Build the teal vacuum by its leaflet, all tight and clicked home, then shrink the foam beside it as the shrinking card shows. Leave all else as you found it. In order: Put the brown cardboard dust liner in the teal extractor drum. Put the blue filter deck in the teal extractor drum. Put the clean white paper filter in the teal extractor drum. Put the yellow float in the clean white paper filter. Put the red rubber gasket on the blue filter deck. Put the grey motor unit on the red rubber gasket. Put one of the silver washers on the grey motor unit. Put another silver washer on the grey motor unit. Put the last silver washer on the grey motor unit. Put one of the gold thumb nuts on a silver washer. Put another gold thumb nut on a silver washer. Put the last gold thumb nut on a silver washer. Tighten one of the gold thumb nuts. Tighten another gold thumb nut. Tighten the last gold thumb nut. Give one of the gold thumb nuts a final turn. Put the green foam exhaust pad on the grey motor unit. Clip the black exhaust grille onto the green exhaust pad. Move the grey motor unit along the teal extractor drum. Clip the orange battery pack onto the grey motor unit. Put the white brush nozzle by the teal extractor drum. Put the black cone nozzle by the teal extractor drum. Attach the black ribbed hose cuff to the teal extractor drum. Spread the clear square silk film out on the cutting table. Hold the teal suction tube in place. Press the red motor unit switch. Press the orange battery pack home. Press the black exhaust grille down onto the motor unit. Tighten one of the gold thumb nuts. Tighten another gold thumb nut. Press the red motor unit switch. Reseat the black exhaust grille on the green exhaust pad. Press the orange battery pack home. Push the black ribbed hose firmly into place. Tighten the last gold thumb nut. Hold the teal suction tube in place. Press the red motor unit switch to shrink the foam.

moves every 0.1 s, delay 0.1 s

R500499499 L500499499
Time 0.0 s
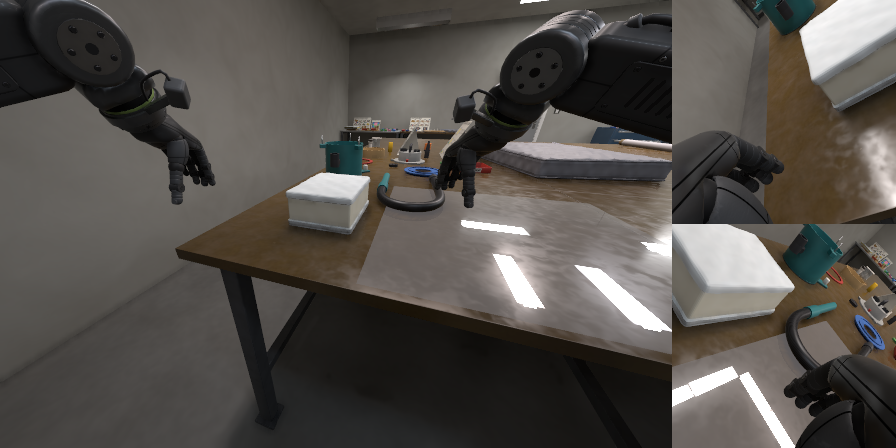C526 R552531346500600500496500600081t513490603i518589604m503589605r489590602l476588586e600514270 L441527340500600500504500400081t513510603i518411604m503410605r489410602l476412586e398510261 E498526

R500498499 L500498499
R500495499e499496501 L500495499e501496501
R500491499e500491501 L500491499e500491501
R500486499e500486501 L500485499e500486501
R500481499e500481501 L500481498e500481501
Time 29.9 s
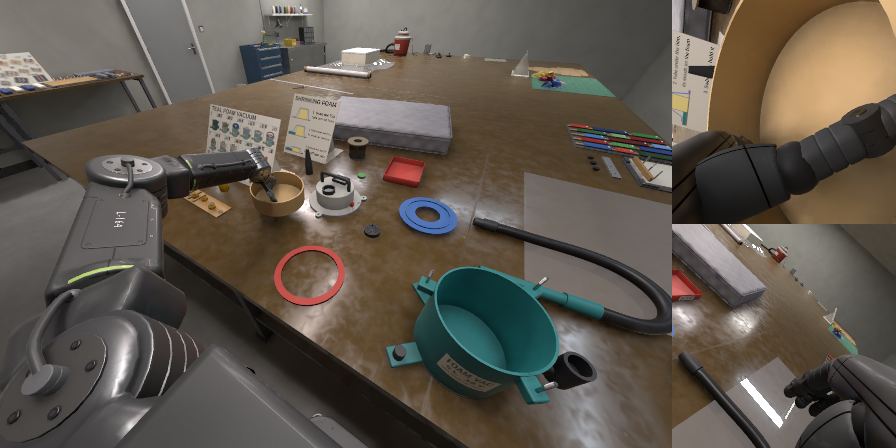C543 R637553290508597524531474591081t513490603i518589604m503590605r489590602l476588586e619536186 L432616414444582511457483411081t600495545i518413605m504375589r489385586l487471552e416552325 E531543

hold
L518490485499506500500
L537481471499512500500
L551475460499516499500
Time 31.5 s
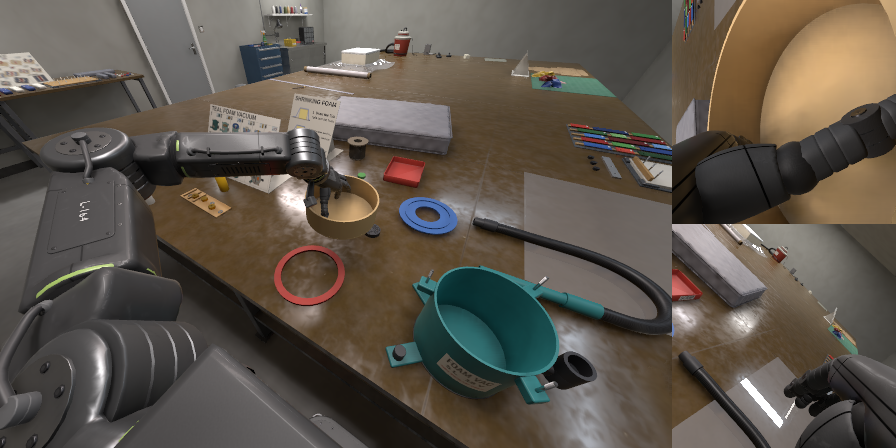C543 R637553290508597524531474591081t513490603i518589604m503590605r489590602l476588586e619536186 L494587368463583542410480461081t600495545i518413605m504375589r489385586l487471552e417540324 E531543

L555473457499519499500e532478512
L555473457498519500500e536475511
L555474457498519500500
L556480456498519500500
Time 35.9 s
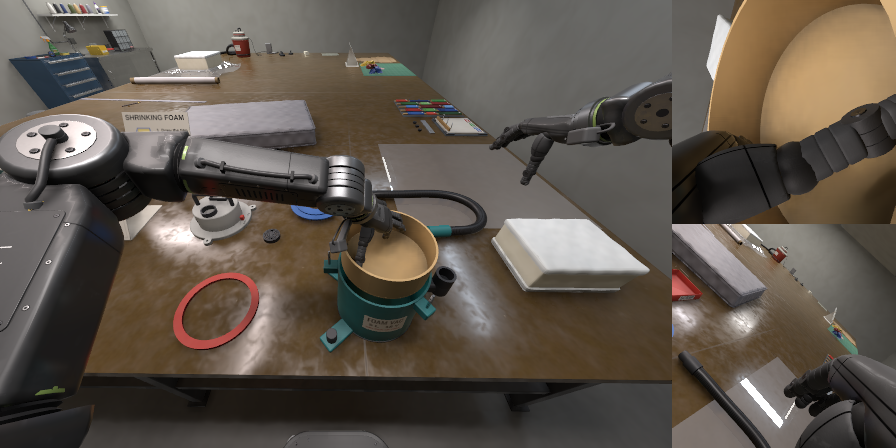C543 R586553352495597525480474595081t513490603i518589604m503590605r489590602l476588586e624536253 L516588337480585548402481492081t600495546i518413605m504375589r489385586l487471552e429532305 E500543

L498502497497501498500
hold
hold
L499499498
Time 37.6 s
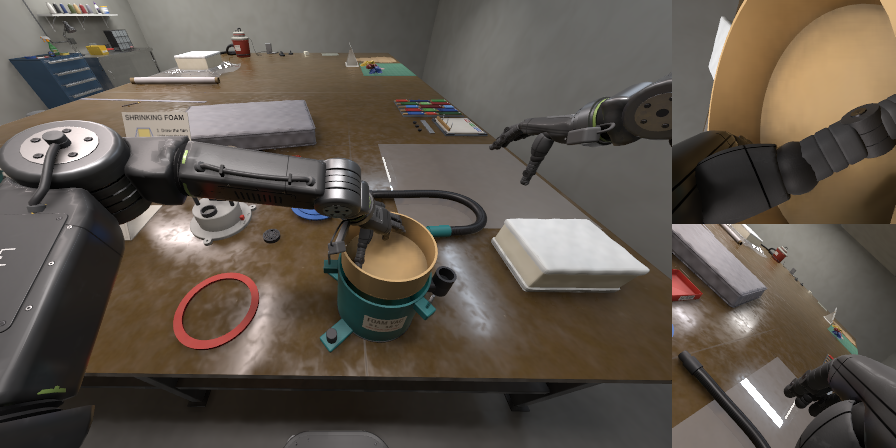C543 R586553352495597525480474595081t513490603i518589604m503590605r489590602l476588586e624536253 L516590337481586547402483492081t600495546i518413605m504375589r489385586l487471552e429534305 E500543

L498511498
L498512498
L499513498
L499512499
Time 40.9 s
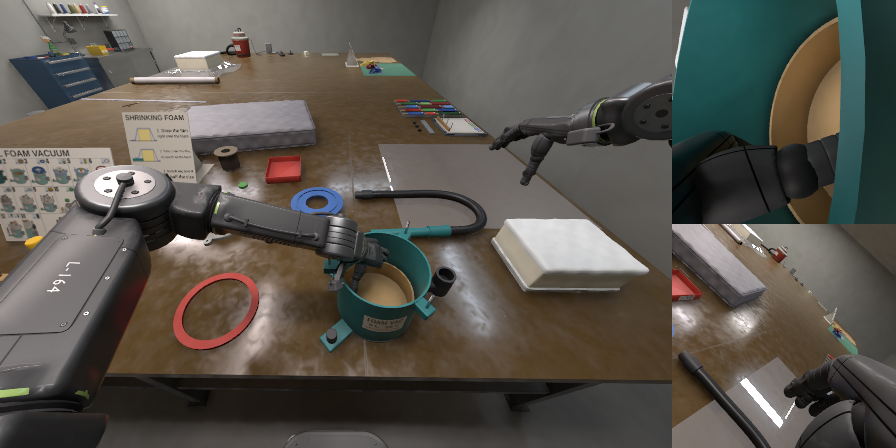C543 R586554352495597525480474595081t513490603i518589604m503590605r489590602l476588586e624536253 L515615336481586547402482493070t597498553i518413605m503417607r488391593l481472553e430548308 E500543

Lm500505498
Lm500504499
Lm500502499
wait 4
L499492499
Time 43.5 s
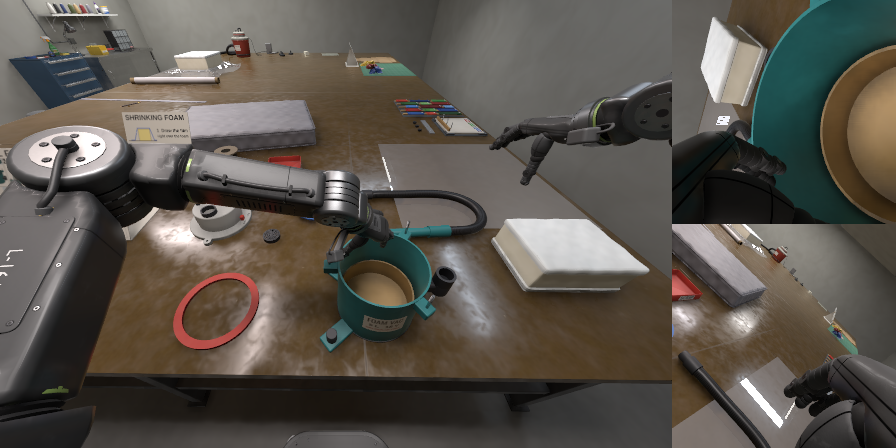C543 R586554352495597525480474595081t513490603i518589604m503590605r489590602l476588586e624536253 L515594336481586547402482493081t541513599i519413605m505414605r490457584l482470551e428535306 E500543

Lt490498501
Lt494499500r500500498
L499492501500497499500i501500500r500500499
L497479506499493498500t498490503i500503501m500505501r500500498l500500499
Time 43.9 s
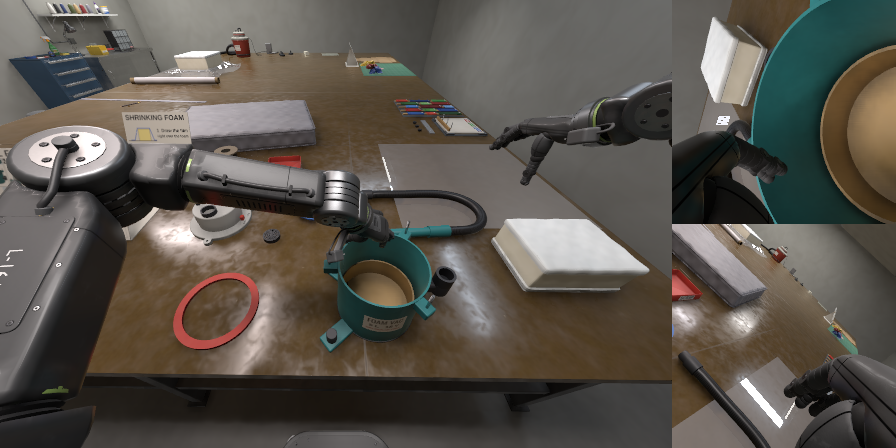C543 R586554352495597525480474595081t513490603i518589604m503590605r489590602l476588586e624536253 L515594336481586547402482493081t515511603i520414605m505411605r491466557l482467550e428535306 E500543

L496475513498486495500t499497501i501500500m500502500r500500499l500499500
L494482519496479493500t499493502i500499500m500502500l500499500e502495499
L492493524495473491500t500486502i500503501m500505500r500500498l500500499e503501501
L492499526495471490500t500480503i499507502m500508501l500500498e505503502
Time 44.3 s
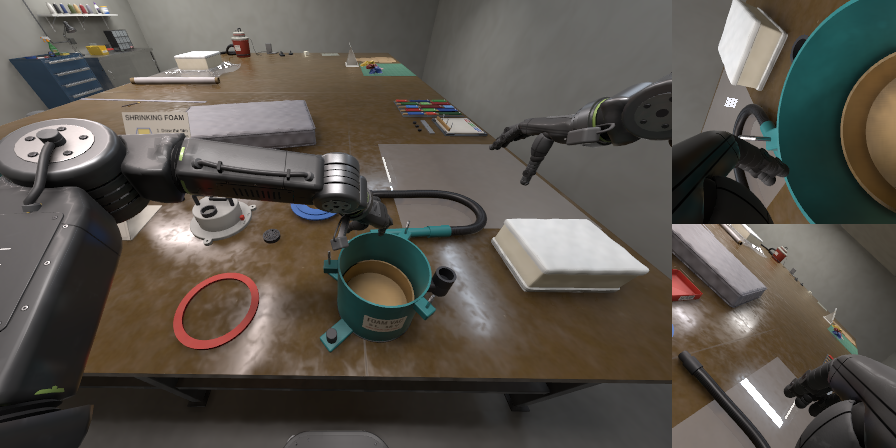C543 R586554352495597525480474595081t513490603i518589604m503590605r489590602l476588586e624536253 L514588340479588542403486480078t513505605i520416606m505413606r491466555l482467550e428533305 E500543

L492504527496470490500t500486501i499506501m500506500r500500497l501500498
L491507527496470490500t500512497i500496498m500497499r500500501l500500501
L491513527496470490500
L491519528495470490500
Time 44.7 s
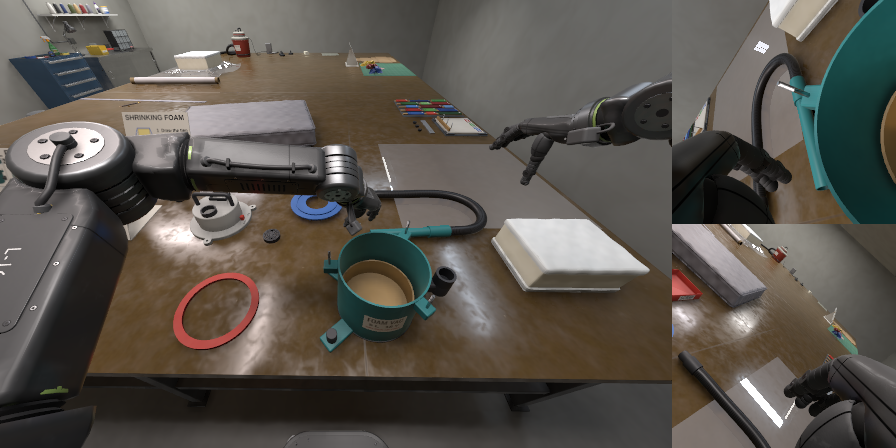C543 R586553352495597525480474595081t513490603i518589604m503590605r489590602l476588586e624536253 L512589349477593528415494448058t513491607i519421607m505419606r491466553l482467548e430534306 E500543

L491525528495470490500i500497500
L490527528495470490500
L490529527496470490500t500501500e514520506
L490529527496470490500
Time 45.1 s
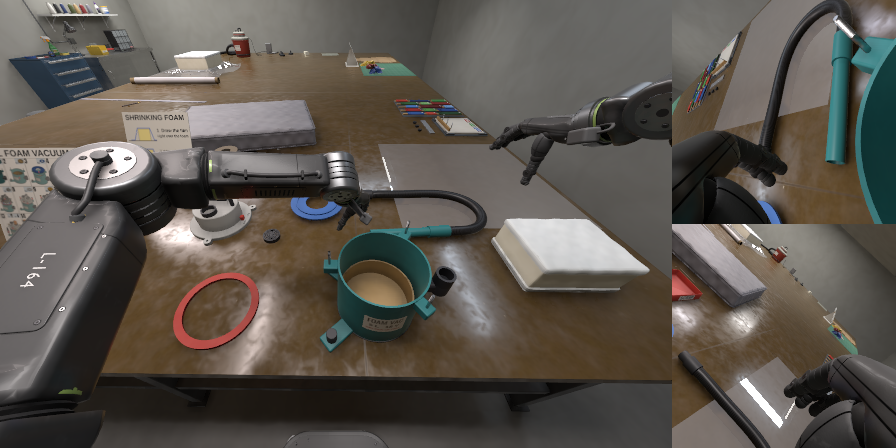C543 R586553352495597525480474595081t513490603i518589604m503590605r489590602l476588586e624536253 L509596359481597514438499421079t513506604i520414605m505415605r491466555l482467550e433541308 E500543

L490529527496471491500
L490529527496471490500
L490529527496470490500
L490530527496470490500
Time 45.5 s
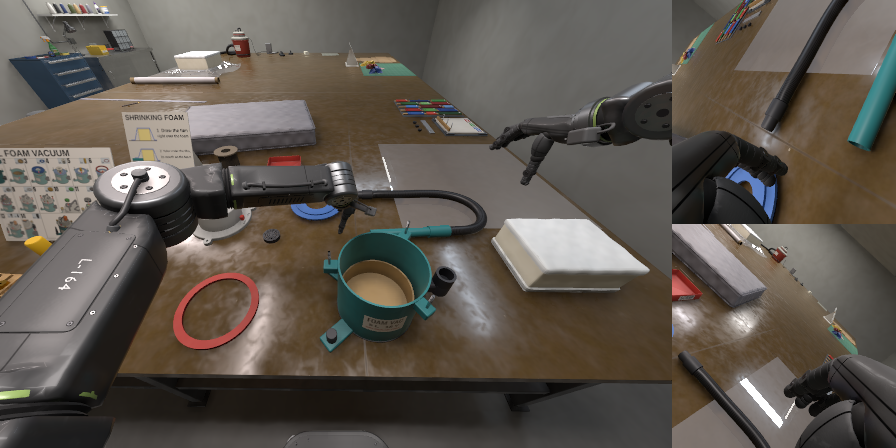C543 R586553352495597525480474595081t513490603i518589604m503590605r489590602l476588586e624536253 L506607368489599502469499405080t513507604i520414605m505415605r491466555l482467550e437548309 E500543

L492524521496475492500
L494515512498485495500
hold
hold
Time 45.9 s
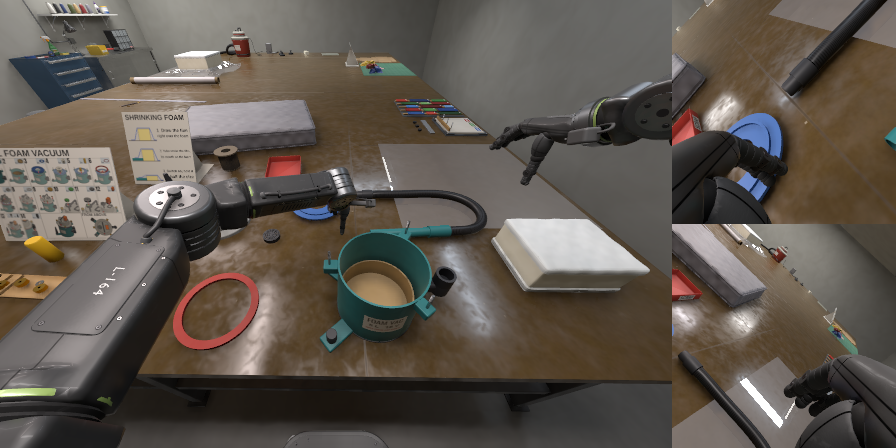C543 R586554352495597525480474595081t513490603i518589604m503590605r489590602l476588586e624536252 L504615376499600495499495400080t513507604i520414605m505415605r491466555l482467550e443556310 E500543

hold
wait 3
L500499499
hold
hold
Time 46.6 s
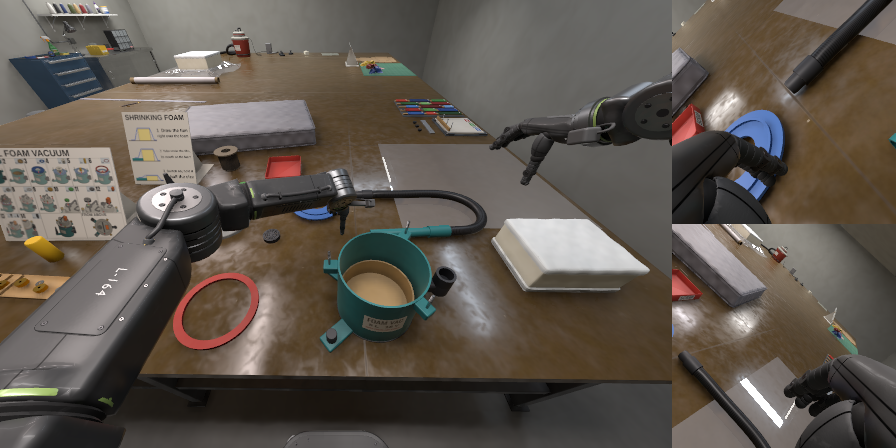C543 R586553352495597525480474595081t513490603i518589604m503590605r489590602l476588586e624536253 L504616376500600496500496400080t513507604i520414605m505415605r491466555l482467550e443556310 E500543

hold
B503502500
B512509500
B523518500
B534525500
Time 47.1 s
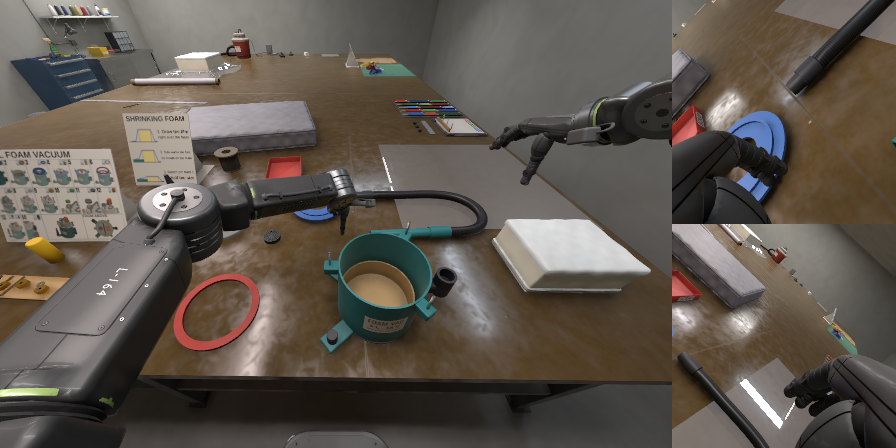C543 R585553352494596526480474594081t513490603i518589604m503590605r489590602l476588586e622536254 L503615377500600496500496400080t513507604i520414605m505415605r491466555l482467550e442556312 E500543

B542530500
B545533500
B544533500
B539530500
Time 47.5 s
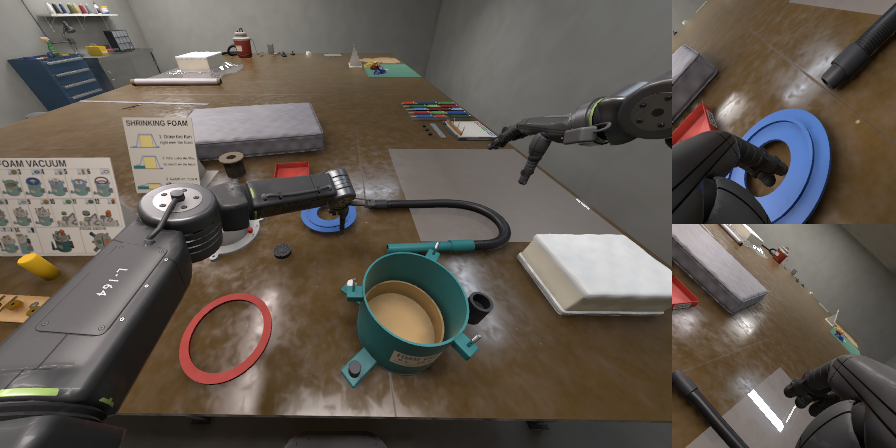C543 R585554352495597525480475595081t513490603i518589604m503590605r489590602l476588586e624536253 L504616376500600495500495400080t513507604i520414605m505415605r491466555l482467550e443556309 E500543

B531524500
B521515500
hold
hold
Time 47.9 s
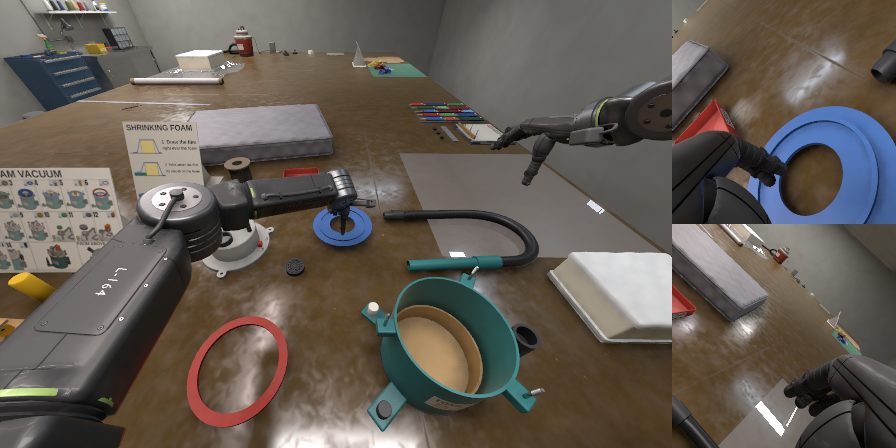C543 R586553351495597525480475595081t513490603i518589604m503590605r489590602l476588586e625536251 L505616375500600495500495400080t513507604i520414605m505415605r491466555l482467550e444556309 E500543

hold
hold
hold
hold
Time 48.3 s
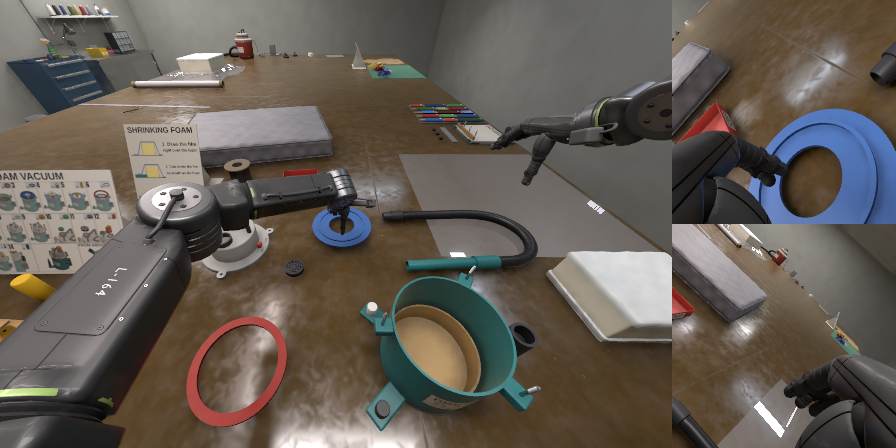C543 R586553352494597525480474594081t513490603i518589604m503590605r489590602l476588586e623536253 L504615376500600496500496400080t513507604i520414605m505415605r491466555l482467550e442556311 E500543

hold
hold
hold
R499499498 L500516498
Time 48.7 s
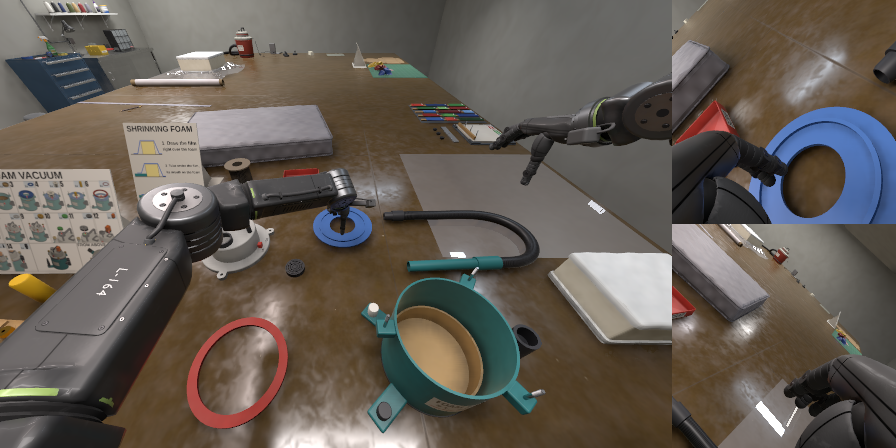C543 R586554352495597525480474595081t513490603i518589604m503590605r489590602l476588586e624536252 L504616376500600496500496400080t513507604i520414605m505415605r491466555l482467550e443556310 E500543

L499531499
L499530499
L499517499
hold
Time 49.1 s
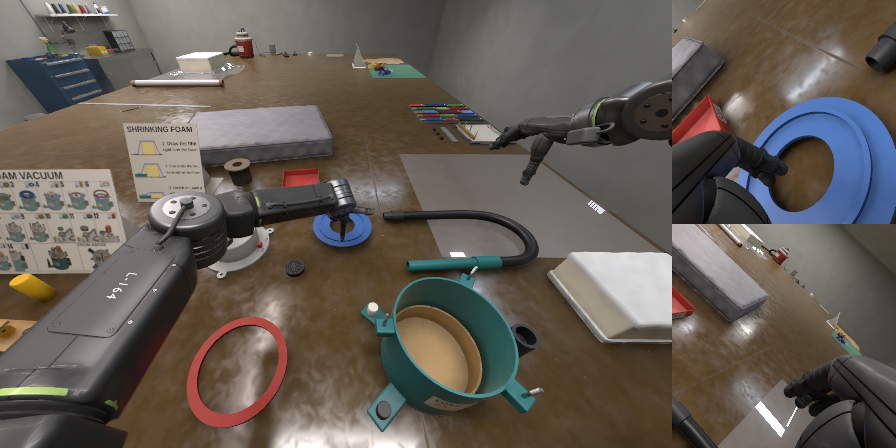C543 R586554352495597525480474595081t513490603i518589604m503590605r489590602l476588586e624536253 L504623376500600495500495400080t513507604i520414605m505415605r491466555l482467550e444560310 E500543

hold
hold
hold
hold
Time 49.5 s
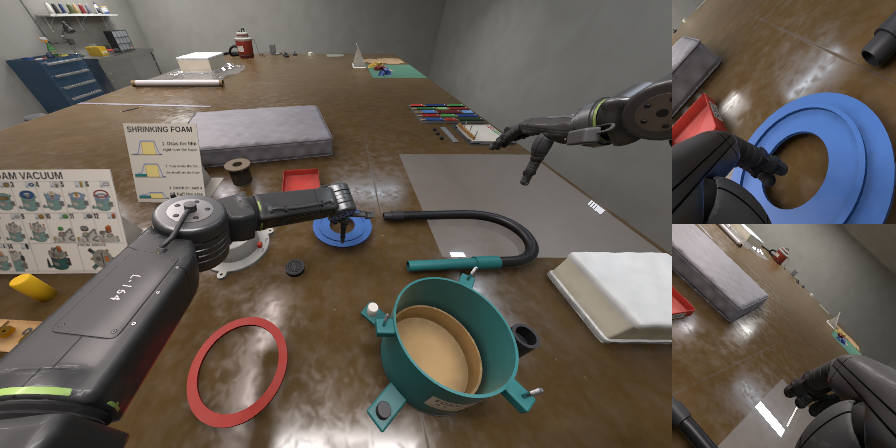C543 R586553352495597525480474595081t513490603i518589604m503590605r489590602l476588586e624536253 L504624376500600496500496400080t513507604i520414605m505415605r491466555l482467550e444561310 E500543

hold
L498499499
hold
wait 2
L500511500
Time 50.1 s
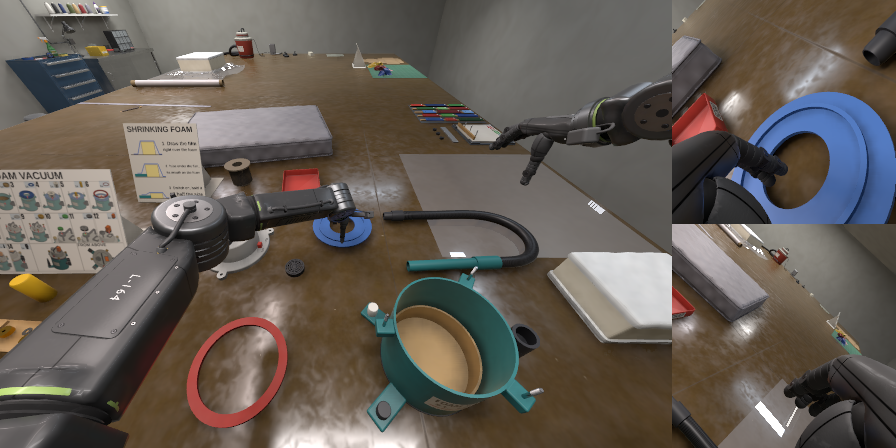C543 R586554352495597525480474595081t513490603i518589604m503590605r489590602l476588586e624536253 L504624376500600496500496400080t513507604i520414605m505415605r491466555l482467550e444561310 E500543

L501522502499501500500
L501526501
L500523500
L499520499
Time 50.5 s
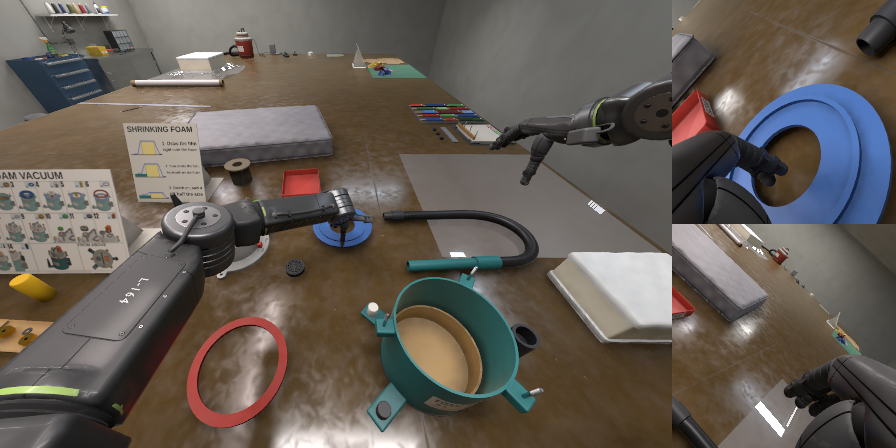C543 R586554352495597525480474595081t513490603i518589604m503590605r489590602l476588586e624536253 L504630377500600495499495400080t513507604i520414606m505415605r491466555l482467550e447565309 E500543

L499518499
L499512499
hold
hold
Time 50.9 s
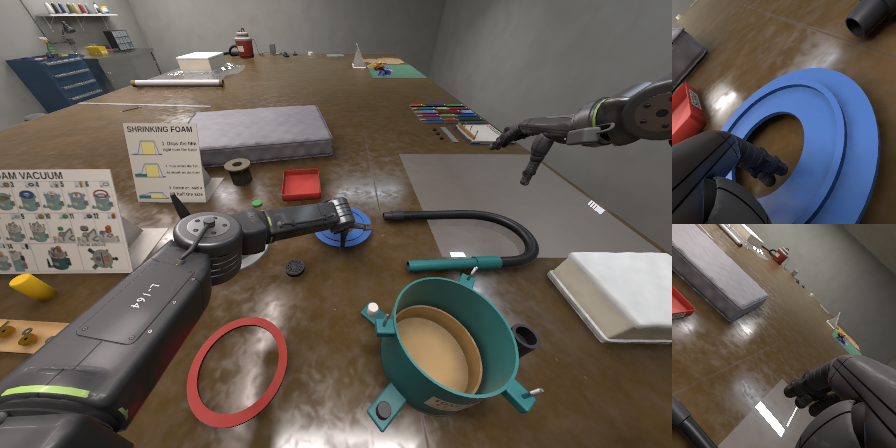C543 R586554352495597525480474595081t513490603i518589604m503590605r489590602l476588586e624536253 L504637377500600494499494400080t513507604i520414605m505415605r491466555l482467550e448569308 E500543

L499500498
hold
hold
Lt500493500i500503500m500506500
hold
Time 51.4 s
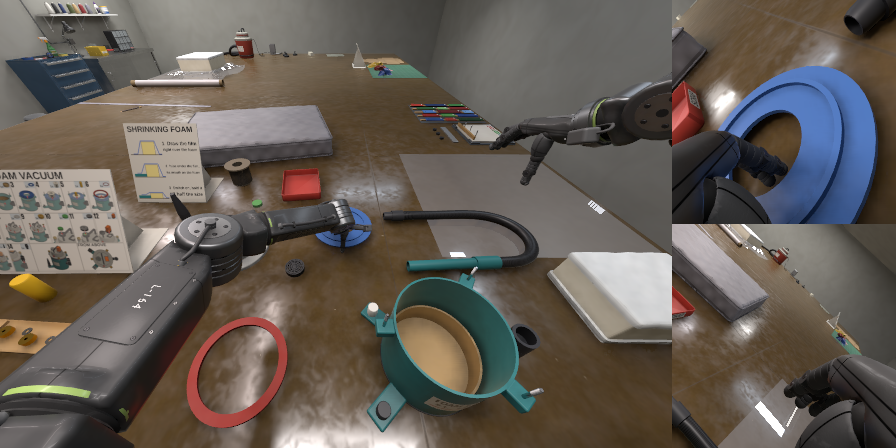C543 R586554352495597525480474595081t513490603i518589604m503590605r489590602l476588586e624536253 L504637377500600495499495400079t513507604i520415606m505415605r491466555l482467550e448569308 E500543

Lt500494500i500503499
Lt500494500i500503499m500505500
Lt500493500i500504500m500505500
Lt500493500i500506500m500505500
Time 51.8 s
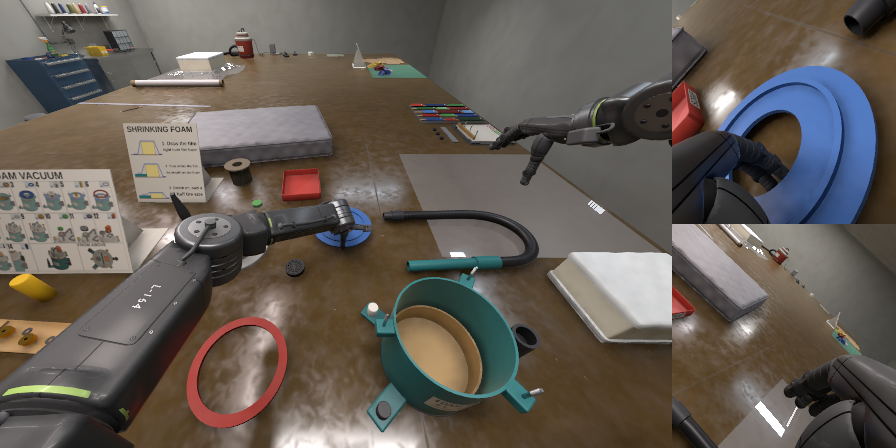C543 R586554352495597525480474595081t513490603i518589604m503590605r489590602l476588586e624536253 L504637377500600495499495400064t513498604i520420605m505422605r491466555l482467550e448569308 E500543

Lt500494500i500506500m500505500
Lt499500500i500505500m500505500
Li500506500m500500501
Lt500494500i500503500m500502500
Lt501483499i500505500m500506499r500500498l501500499
Lt502473497i500509500m500511498l501500498
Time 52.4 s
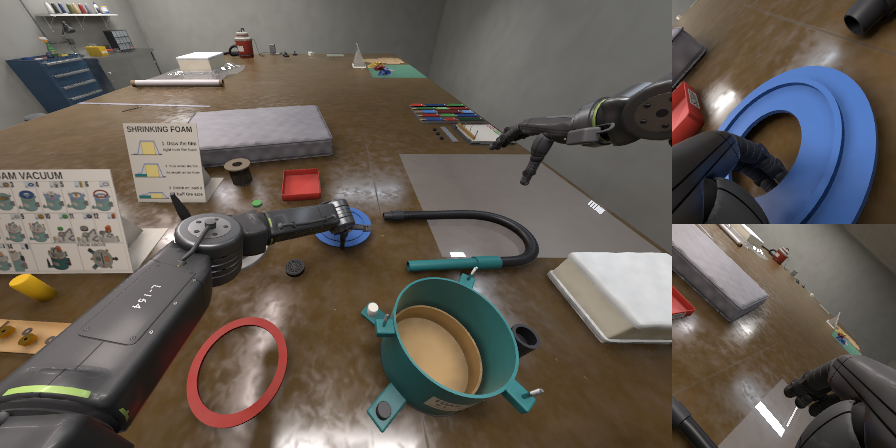C543 R586554352495597525480474595081t513490603i518589604m503590605r489590602l476588586e624536253 L504637377500600495499495400057t513496604i520427605m505426606r491466555l482467550e448569308 E500543

Lt502473496i499512500m500512498r500500497
Lt502474496i499514500m499513498l501500498
Li499515499r500500498l501500498
Lr500500498
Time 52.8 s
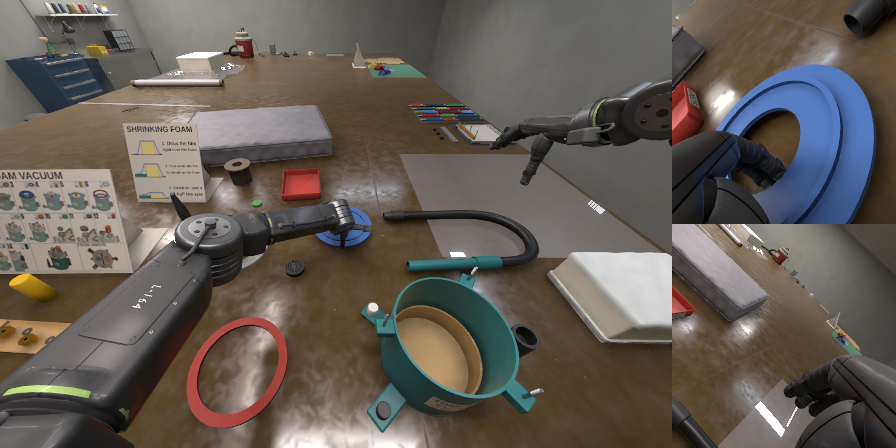C543 R586554352495597525480474595081t513490603i518589604m503590605r489590602l476588586e624536252 L504637377500600494499494400053t513492604i519426605m506427605r492466552l482467548e448569308 E500543

Li500514499r500500498l500500498
L499498499
Li500513499r500500498l500500498
hold
L499498498
hold
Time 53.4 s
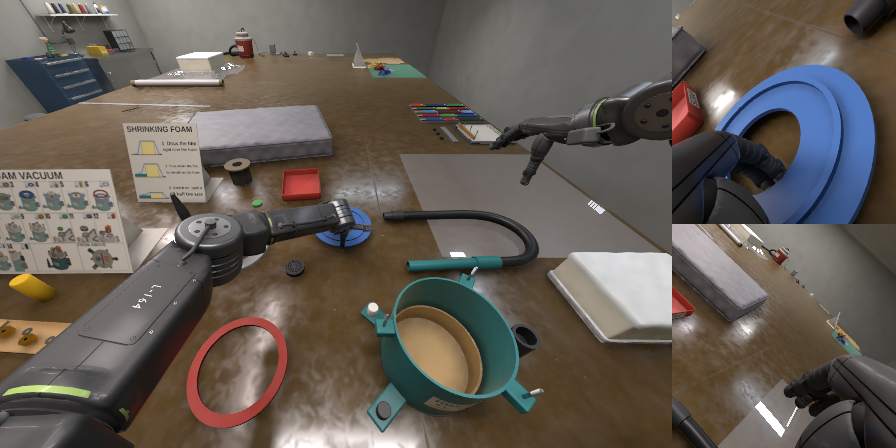C543 R586554352495597525480474595081t513490603i518589604m503590605r489590602l476588586e624536252 L504637377500600494499494400052t513492605i520427605m505428605r492467549l482467544e448569308 E500543

Lr500499499l500499499
L499497499
L499493499e503494502
L499488499
L499483499m500511498r500499499l500499499
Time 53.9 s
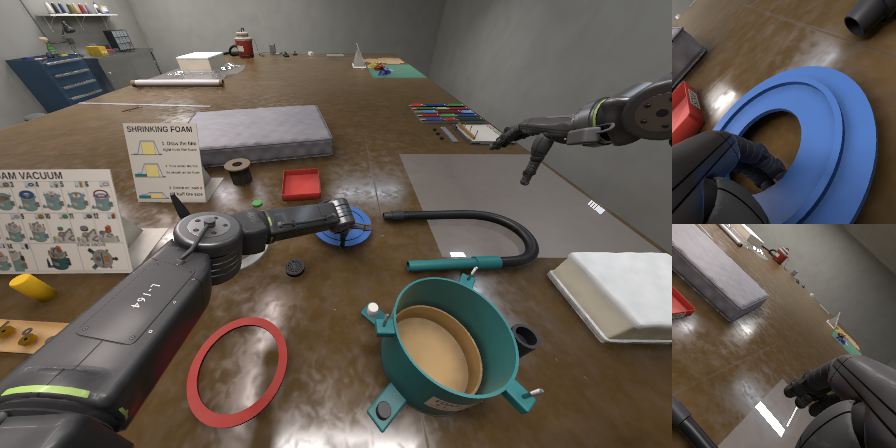C543 R586554352495597525480474595081t513490603i518589604m503590605r489590602l476588586e624536252 L504636377500600494499494400052t513492605i520427605m505428605r492466548l482466543e448569308 E500543

L499478498
L499474498
L498473499
L499481499t502475495i499514499m500506499r499499500
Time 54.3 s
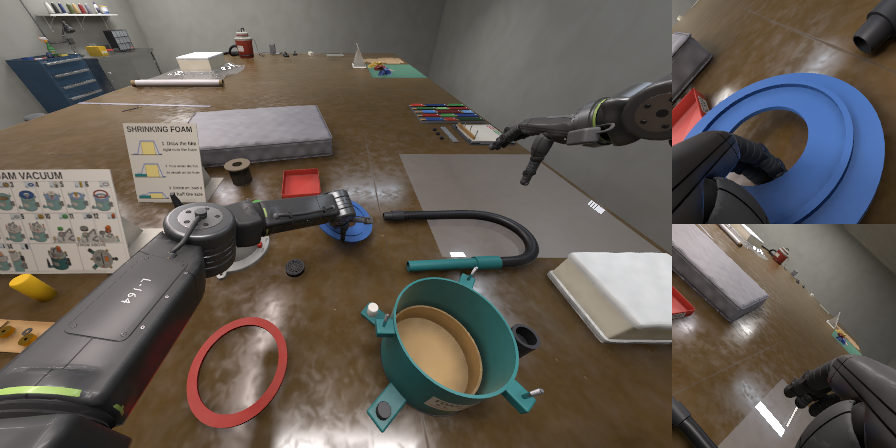C543 R586554352495597525480474595081t513490603i518589604m503590605r489590602l476588586e624536252 L504629377500600494499494400048t512490605i520427605m505433604r492465547l482465542e447564309 E500543

L499489499
hold
hold
hold
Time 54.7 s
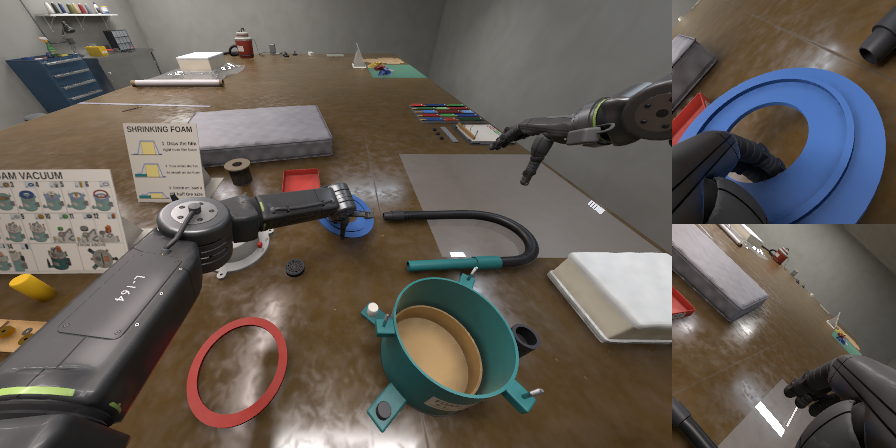C543 R586554352495597525480474595081t513490603i518589604m503590605r489590602l476588586e624536252 L504626377500600494499494400047t512490604i520427605m506432604r491464547l482465542e446562309 E500543

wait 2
L499499498t504476495i498515499
L499500498
hold
L499499499
hold
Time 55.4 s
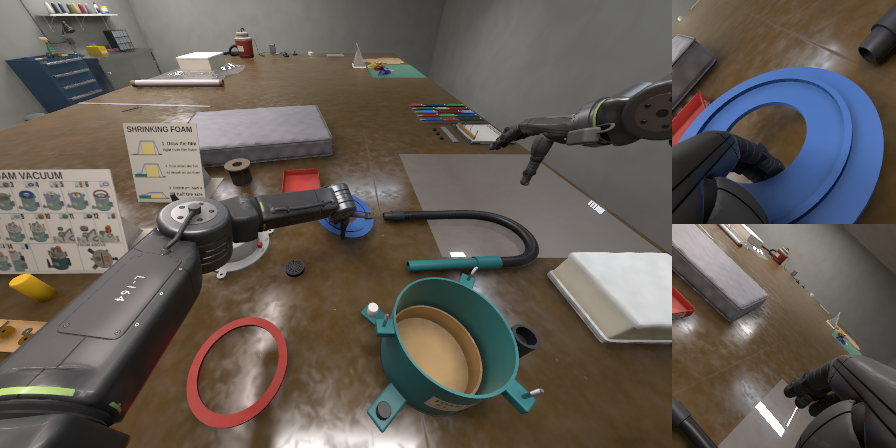C543 R586554352495597525480474595081t513490603i518589604m503590605r489590602l476588586e624536252 L504626377500600494499494400047t514489604i519427605m506432604r491464547l482465542e446562309 E500543

hold
hold
L504482481500505499500
L509465463499510498500e476478501
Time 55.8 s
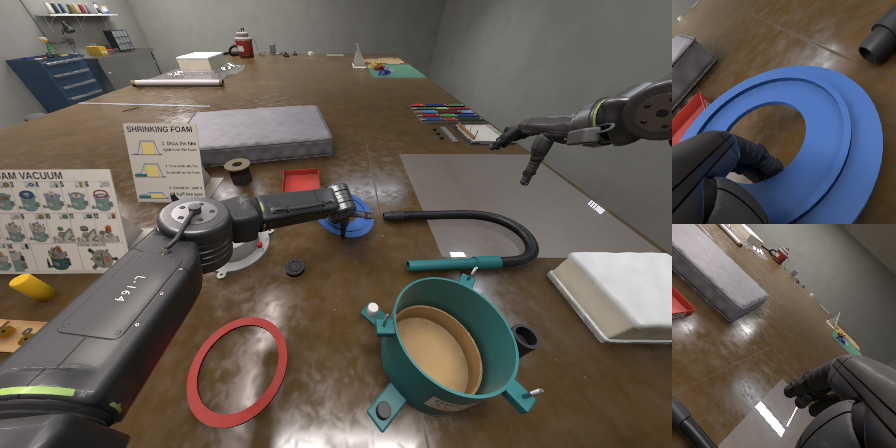C543 R586554352495597525480474595081t513490603i518589604m503590605r489590602l476588586e624536252 L505626376500600494499494400047t514489604i519427605m506432604r491464547l482465542e446562309 E500543

L513455448498514497500e470470500
L515454442497516497500
L516455439496517497500
L516456439495517497500
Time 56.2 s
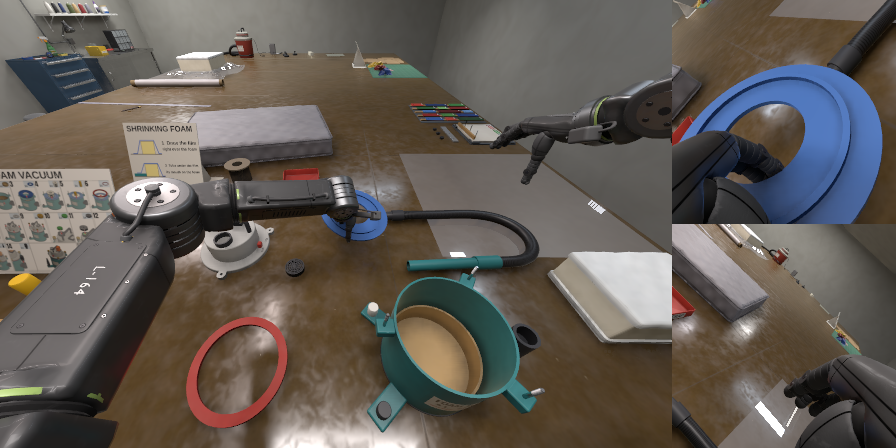C543 R586553352495597525480474595081t513490603i518589604m503590605r489590602l476588586e624536253 L510612360502600492483493402047t514489604i519427605m506432604r491464547l482465542e437554309 E500543

L516456439495517497500e486476496
L516456439495517497500t501477495m499504500
L516456438495517497500
L516456438495517497500e498470495
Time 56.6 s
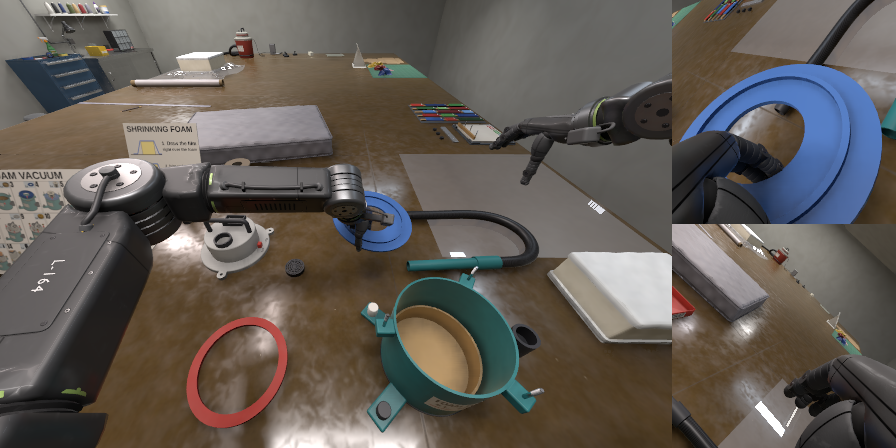C543 R586554352494597525480474595081t513490603i518589604m503590605r489590602l476588586e624536253 L516597339503599487463489408047t514489604i519427605m505432605r491464547l482465542e431546308 E500543

L517457438495518497500e501466494
L517459437496518497500e503469494
L518465434495518496500e506479496
L518472432495519496500e510487498
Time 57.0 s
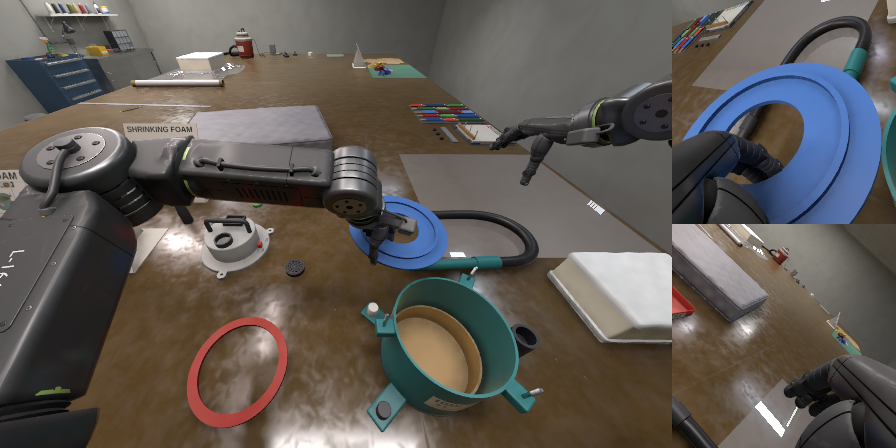C543 R586554352494597525480474595081t513490603i518589604m503590605r489590602l476588586e624536253 L522584318503598481445486418047t513489604i519427605m505432605r491464547l482465542e431536306 E500543

L519484430495520496500e514494501
L520494428495521496500e520499503
L520502428495521496500e524503504
L519506432495519496500
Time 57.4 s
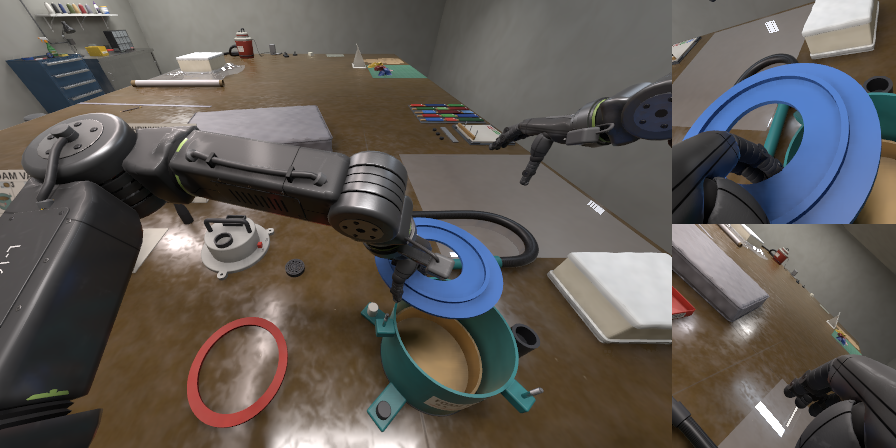C543 R586554352495597525480474595081t513490603i518589604m503590605r489590602l476588586e624536253 L529579295502597475427485434047t513489604i519427605m505432605r491464547l482465542e435532306 E500543

L512505452496513498500
hold
L501500491499503499500t501477495i500514499
L499499497
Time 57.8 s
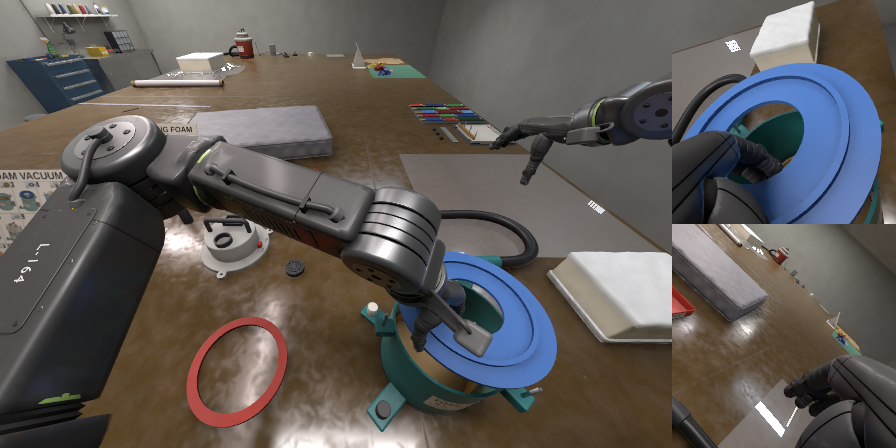C543 R586553352494597525480474595081t513490603i518589604m503590605r489590602l476588586e623536253 L533580280500596471418483445047t513489604i519427605m505432605r491464547l482465542e442533307 E500543

hold
L499499498500500499500
L499503499501500500500
L499510500503500502500
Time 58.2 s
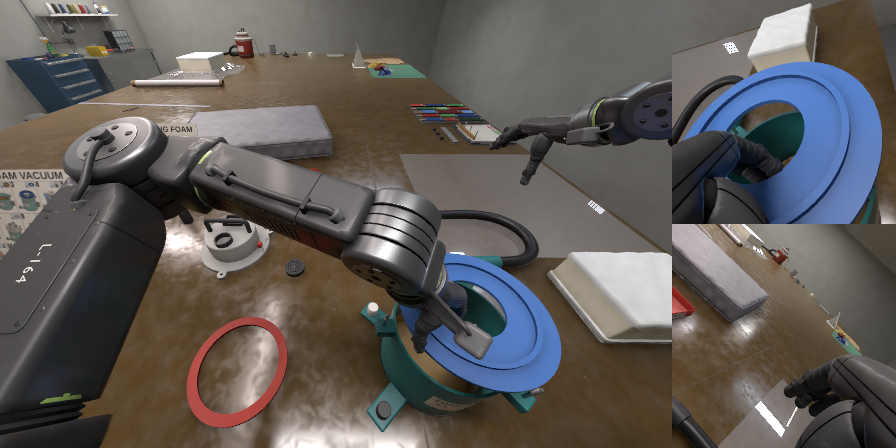C543 R586554352495597525480474595081t513490603i518589604m503590605r489590602l476588586e624536253 L533580280500596471417484446047t512489604i519427605m505432605r491464547l482465542e442533307 E500543

L499516500503500503500
L499519499
L499520499
L499520499
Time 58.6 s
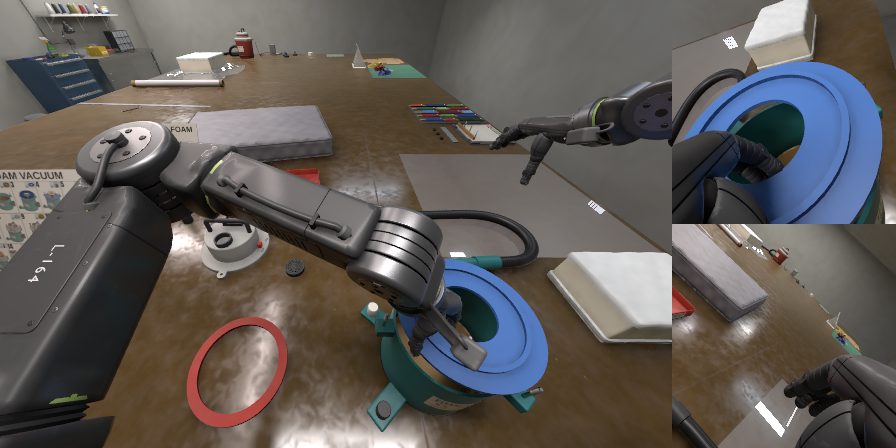C543 R586554352495597525480474595081t513490603i518589604m503590605r489590602l476588586e623536253 L533586280497596473418482446047t512489604i519428605m505432605r491464547l482465542e444535308 E500543

L499516499
L499509499501500499500
hold
hold
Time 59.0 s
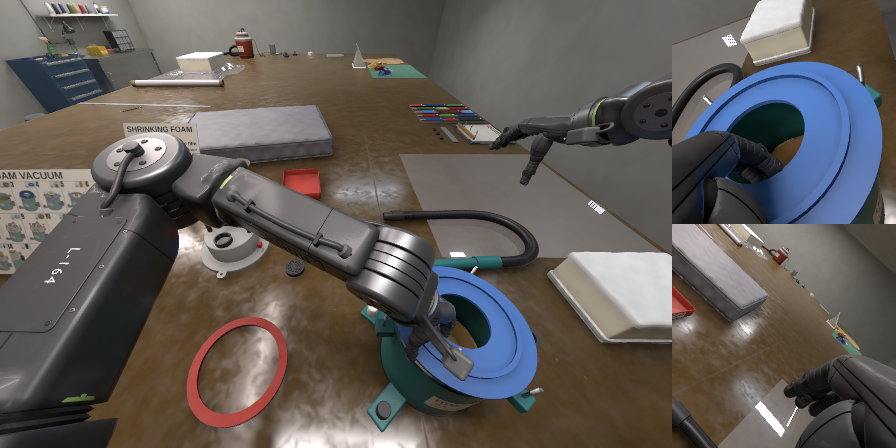C543 R586554352495597525480474595081t513490603i518589604m503590605r489590602l476588586e624536253 L533591280497596473418483446047t512489604i519427605m505432605r491464547l482465542e445538308 E500543

hold
L498504499501500500500
L498508500501500501500
L498511499
L498512499
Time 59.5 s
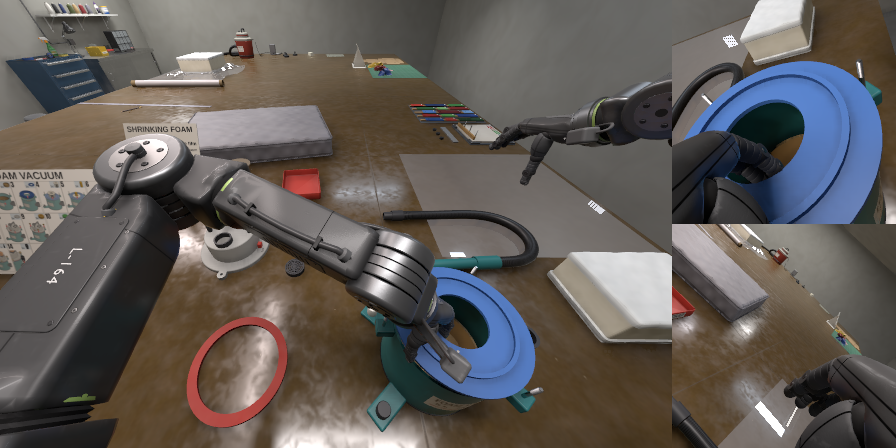C543 R586553352495597525480474595081t513490603i518589604m503590605r489590602l476588586e624536253 L533593280497597474418483445047t512489604i519428605m505432605r491464547l482465542e445538309 E500543

L499512499
L499511499
L499507499
Le502497499
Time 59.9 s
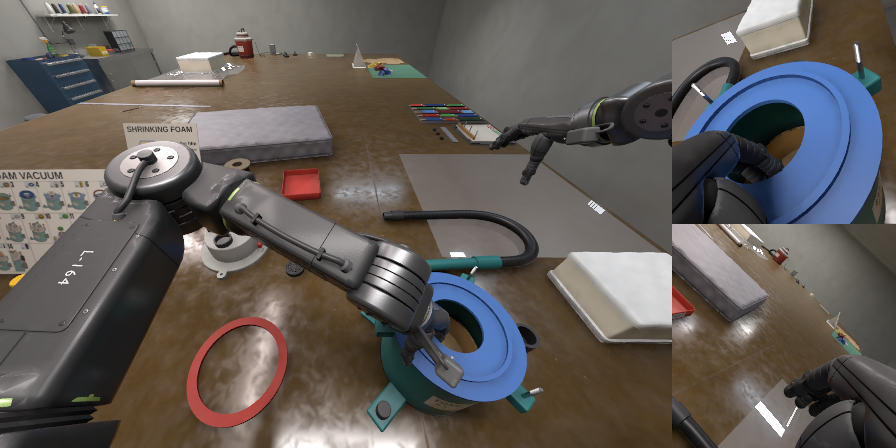C543 R586554352495597525480474595081t513490603i518589604m503590605r489590602l476588586e624536253 L532597280496597474418482445047t512489604i519428605m505432605r491464547l482465542e446541309 E500543

hold
hold
hold
L499499499500500500500t502483498i500510500m500504500
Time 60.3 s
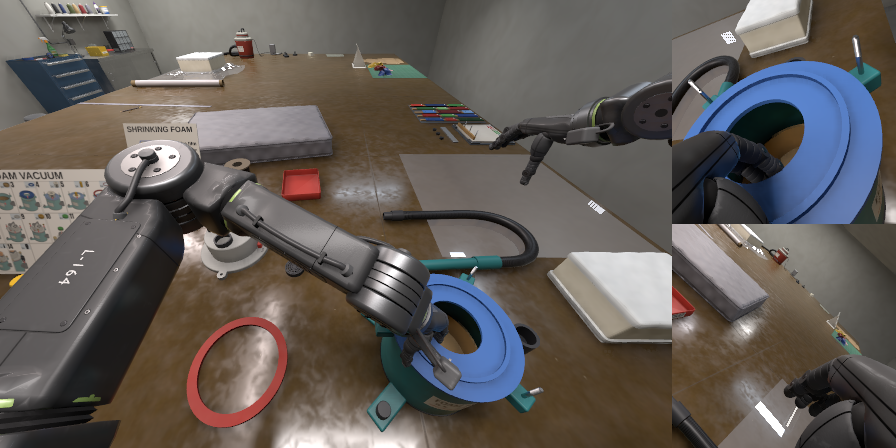C543 R586554352495597525480474595081t513490603i518589604m503590605r489590602l476588586e624536253 L532598280496597474418482445047t512489604i519428605m505432605r491464547l482465542e446540309 E500543

Lt501494500i500504500m500501500
Lt500501500i500499500m500499500
Lt500501500i500499500
Lt500501500i500498500m500498500
Lt500501500i500498500m500497500
L498494499t500506500i500495500m500494500r500501501l500501501
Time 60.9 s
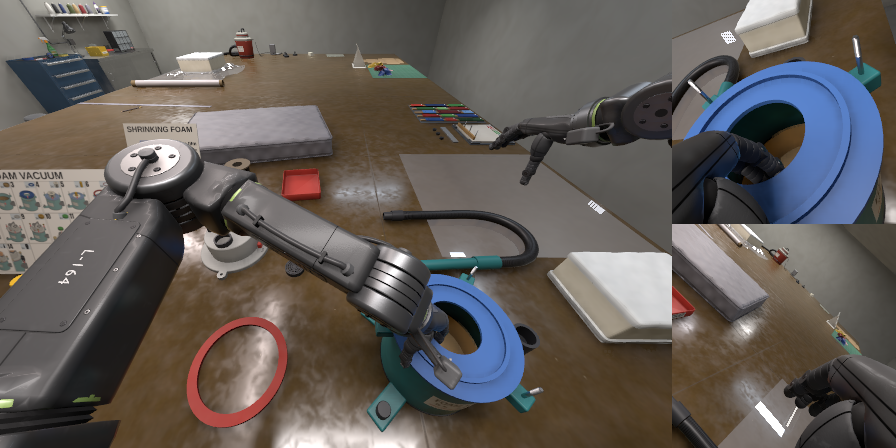C543 R586554352495597525480474595081t513490603i518589604m503590605r489590602l476588586e624536253 L533598280496597474418482445053t512492604i519425605m505429605r491464547l482465542e446540309 E500543

L498485499t500511500i500489500m500488500r500501504l501502502
L499470499t500512500m500485499r500501503l500501503
L499460498m500487499r500501506l500501503
L499468498i500501500m500495499l500501505
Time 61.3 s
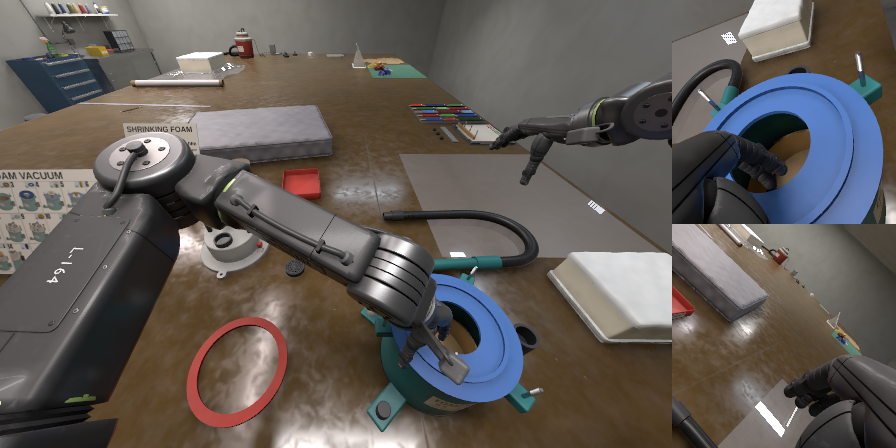C543 R586554352495597525480474595081t513490603i518589604m503590605r489590602l476588586e623536253 L532592280496597474418482445076t512503605i520414605m505415605r491466550l482466545e445538308 E500543

L499482498i500503500m500502500
Lm500505500r500500502l501500503
Lm500504501
hold
